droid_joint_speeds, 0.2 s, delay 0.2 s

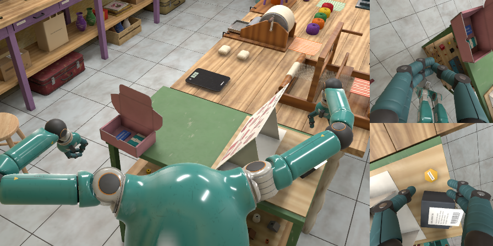R joints 84 94 -72 60 -80 86 -53, 473 -644 988, 6 -6 -100, -77 -64 0, 63, tips 0 -41 145, 12 40 146, -12 39 146. L joints 137 123 -121 132 -90 59 -29, 402 382 1000, 45 -15 -88, 36 -87 33, 0, tips 0 7 145, 12 -2 146, -12 -2 146. Torso joints 452. Base. Camera -733 99 2057, 77 -9 -63, -10 -99 2

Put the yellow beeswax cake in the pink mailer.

[-0.04, -0.08, -0.45, 0.03, 0.22, -0.47, 0.01, 0.50, 0.000, 0.000, 0.000, 0.000, 0.000, 0.000, 0.000, 0.000, 0.000, 0.01, 0.04, 0.03, 0.01, 0.01, 0.03, -0.02, 1.00, 0.000, 0.000, 0.000, 0.000, 0.000, 0.000, 0.000, 0.000, 0.000, -0.004, 0.000, 0.000, 0.00]
